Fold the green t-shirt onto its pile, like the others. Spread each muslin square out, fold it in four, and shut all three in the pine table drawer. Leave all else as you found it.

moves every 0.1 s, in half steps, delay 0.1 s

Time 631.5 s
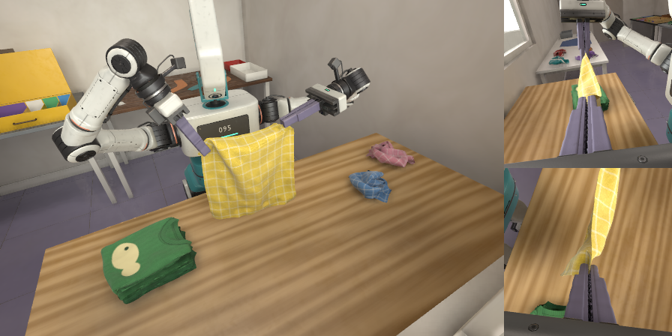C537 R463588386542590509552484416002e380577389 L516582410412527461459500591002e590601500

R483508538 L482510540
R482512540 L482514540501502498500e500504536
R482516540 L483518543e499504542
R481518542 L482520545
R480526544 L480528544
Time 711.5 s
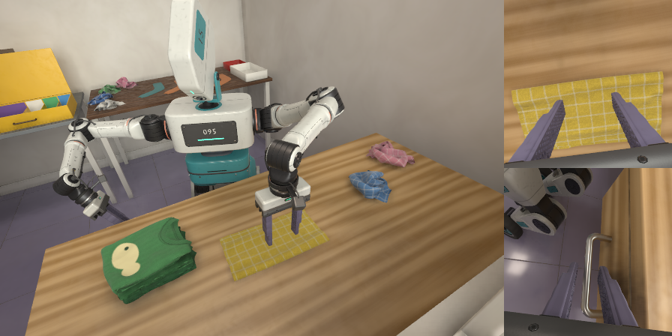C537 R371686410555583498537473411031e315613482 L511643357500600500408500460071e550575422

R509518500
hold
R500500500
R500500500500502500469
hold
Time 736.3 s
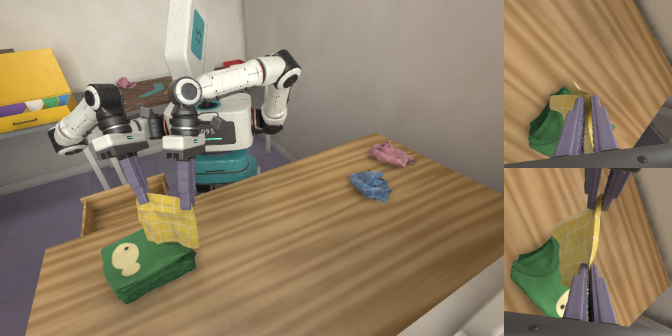C537 R425607361525586456483459411003e351589418 L452608355491591458483458411010e518550429

B500500483
B500500483
B500500484
B500500486
B500500487
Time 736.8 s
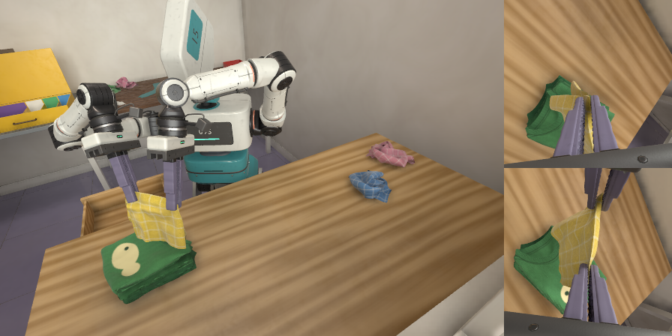C537 R417607363523586454478459412003e346589424 L443608355489591459478458412010e514550425

B500500489
B500500491
B500500494
hold
hold
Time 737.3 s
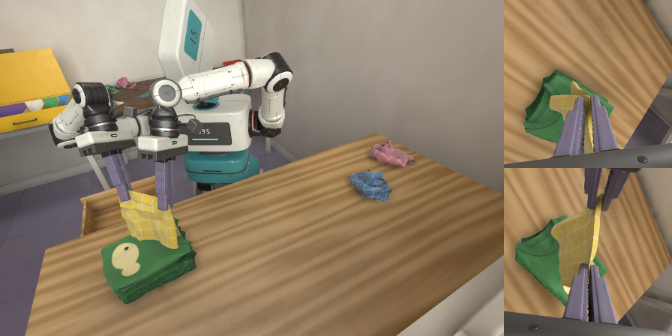C537 R413607364521586453475459413003e344589428 L439608356488591459475458413010e511550423

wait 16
B497500500
B486500500
B471500500
B460500500
B458500500
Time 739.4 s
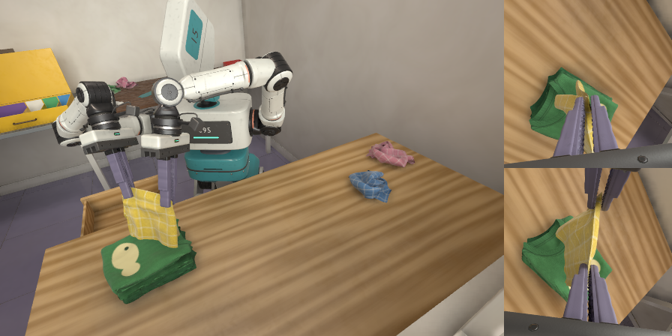C537 R413608369521586454475459412003e344589434 L440608361488591460475458413010e512550428

B468500500
B485500500
B498500495
B503500485
B502500474
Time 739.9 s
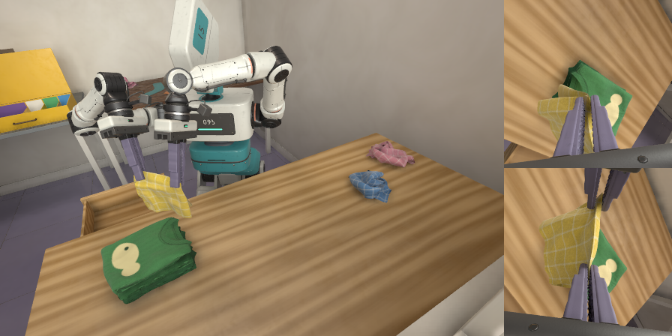C537 R415607384521586453474458413003e346589449 L441608375487590459474457413010e513550442

L496498503 B500500463
R497500501 B499500453
R497500501 B500500444
B500500437
B500500431
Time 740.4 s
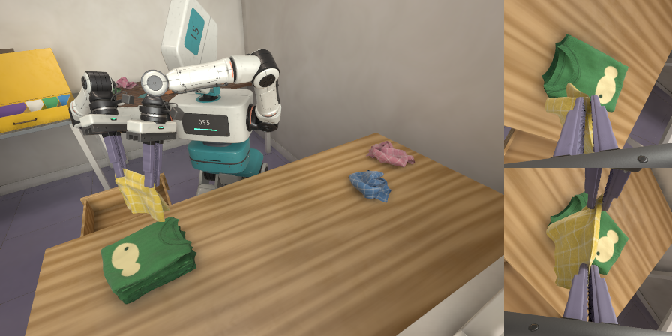C537 R396607391513586451461459418003e338589465 L420608378481591462461458418010e502550433

R499500502 L499500502 B500500426
B500500423
B500500422
B500500423
B500500426
